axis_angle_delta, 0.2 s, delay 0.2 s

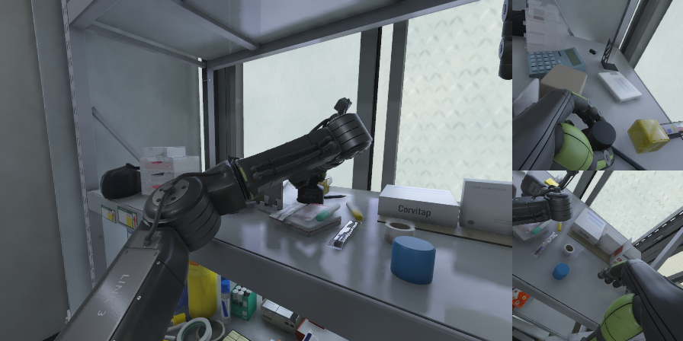R 296 11 1551, 0 0 -100, 100 0 0, 96, tips 15 -12 123, 21 106 124, 4 106 125, -13 107 122, -28 104 102. L 649 309 1394, 79 13 -59, 16 -99 1, 31, tips 15 -22 124, 24 -67 125, 6 -68 125, -10 -40 63, -21 -39 57. Camera 96 59 1494, 78 61 -14, 62 -79 0

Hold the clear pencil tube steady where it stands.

right position: 0.0 0.0 0.0; rotation: 0.60 -0.80 0.03 0.1
left position: -0.1 0.1 3.6; rotation: -0.22 -0.97 0.06 0.1; gripper: 1.6; thumb: 0.1 -1.6 -0.3; index: -0.1 0.8 -0.2; middle: 0.0 0.8 -0.2; ring: 0.0 0.0 -0.4; little: 0.0 0.0 -0.3
